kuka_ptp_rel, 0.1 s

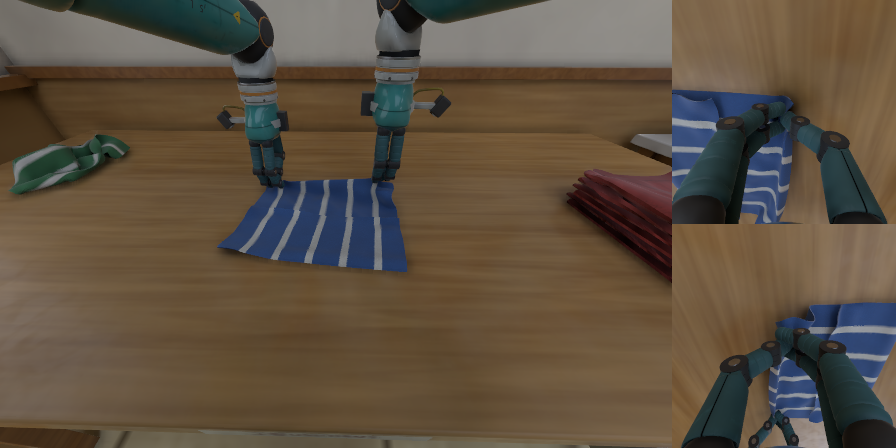R joints 83 26 -74 54 -96 81 48, 571 -85 856, 0 0 -100, -100 6 0, 0, tips 0 1 142, 12 -1 144, -12 3 147. L joints 85 16 -80 22 -87 76 13, 614 125 821, -1 0 -100, 99 -16 -1, 0, tips 0 4 145, 12 -6 146, -12 -5 146. Torso joints 488. Base. Head 0 40. Camera 193 -1 1055, 77 0 -64, 0 -100 0

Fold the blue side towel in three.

R: PTP_REL {A1 -0.06, A2 0.02, A3 0.01, A4 -0.07, A5 0.03, A6 -0.04, A7 -0.12}
L: PTP_REL {A1 0.32, A2 2.28, A3 -0.10, A4 4.55, A5 -0.12, A6 0.47, A7 2.44}
